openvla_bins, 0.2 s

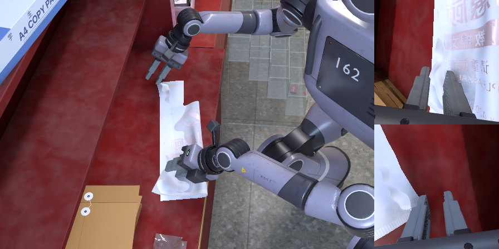R -99 -144 1345, -51 66 54, -86 -44 -27, 24. L -30 113 1131, -63 22 74, 73 51 46, 24. Camera 968, -7 -64 -77

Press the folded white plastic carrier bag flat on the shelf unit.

130 121 120 128 128 128 65 130 124 121 128 128 128 64
